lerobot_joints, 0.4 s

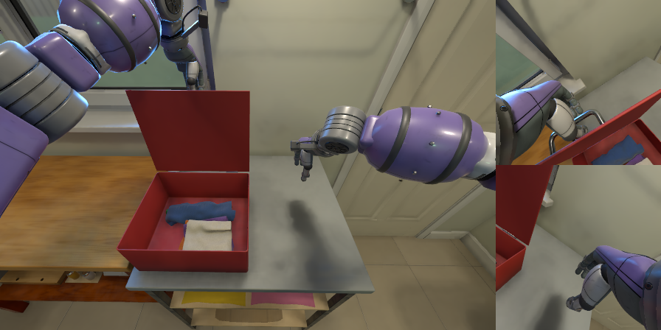R joints 87 50 -89 111 48 -70 68, 491 -159 1062, 0 0 -100, 100 0 0, 50, tips 15 14 125, 21 79 125, 4 79 126, -13 79 122. L joints 103 19 -71 47 73 -90 26, 604 142 1225, -29 -4 -96, -96 3 29, 25, tips 15 -27 124, 21 -67 125, 4 -67 125, -13 -67 121. Torso joints 541. Base. Head 0 42. Camera 85 0 1442, 74 0 -67, 0 -100 0
{"right_j1.pos": 87.5, "right_j2.pos": 49.9, "right_j3.pos": -88.6, "right_j4.pos": 111.0, "right_j5.pos": 48.3, "right_j6.pos": -70.3, "right_j7.pos": 68.0, "right_grip.pos": 52, "right_thumb_x.pos": 14.6, "right_thumb_y.pos": 14.1, "right_thumb_z.pos": 124.6, "right_index_x.pos": 21.3, "right_index_y.pos": 78.8, "right_index_z.pos": 125.2, "right_middle_x.pos": 3.9, "right_middle_y.pos": 78.9, "right_middle_z.pos": 125.6, "right_ring_x.pos": -12.7, "right_ring_y.pos": 79.4, "right_ring_z.pos": 121.7, "left_j1.pos": 102.5, "left_j2.pos": 19.1, "left_j3.pos": -70.7, "left_j4.pos": 47.3, "left_j5.pos": 72.9, "left_j6.pos": -89.8, "left_j7.pos": 25.8, "left_grip.pos": 26, "left_thumb_x.pos": 15.2, "left_thumb_y.pos": -26.7, "left_thumb_z.pos": 124.4, "left_index_x.pos": 20.9, "left_index_y.pos": -66.8, "left_index_z.pos": 125.3, "left_middle_x.pos": 4.1, "left_middle_y.pos": -66.6, "left_middle_z.pos": 125.0, "left_ring_x.pos": -12.5, "left_ring_y.pos": -67.4, "left_ring_z.pos": 121.3, "t1.pos": 540.9, "forward.pos": 0.0, "left.pos": 0.0, "turn_left.pos": 0.0, "pan.pos": -0.1, "tilt.pos": 41.9}

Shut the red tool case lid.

{"right_j1.pos": 87.4, "right_j2.pos": 49.9, "right_j3.pos": -88.6, "right_j4.pos": 110.9, "right_j5.pos": 48.3, "right_j6.pos": -70.2, "right_j7.pos": 68.0, "right_grip.pos": 52, "right_thumb_x.pos": 14.8, "right_thumb_y.pos": 13.9, "right_thumb_z.pos": 124.6, "right_index_x.pos": 21.3, "right_index_y.pos": 79.0, "right_index_z.pos": 125.3, "right_middle_x.pos": 3.9, "right_middle_y.pos": 78.9, "right_middle_z.pos": 125.6, "right_ring_x.pos": -12.7, "right_ring_y.pos": 79.6, "right_ring_z.pos": 121.7, "left_j1.pos": 103.4, "left_j2.pos": 20.4, "left_j3.pos": -73.2, "left_j4.pos": 49.4, "left_j5.pos": 75.2, "left_j6.pos": -89.3, "left_j7.pos": 27.1, "left_grip.pos": 4, "left_thumb_x.pos": 16.2, "left_thumb_y.pos": -43.2, "left_thumb_z.pos": 120.3, "left_index_x.pos": 20.9, "left_index_y.pos": -57.2, "left_index_z.pos": 123.3, "left_middle_x.pos": 4.1, "left_middle_y.pos": -61.9, "left_middle_z.pos": 123.9, "left_ring_x.pos": -12.5, "left_ring_y.pos": -61.4, "left_ring_z.pos": 121.3, "t1.pos": 541.0, "forward.pos": 0.0, "left.pos": 0.0, "turn_left.pos": 0.0, "pan.pos": -0.1, "tilt.pos": 41.9}
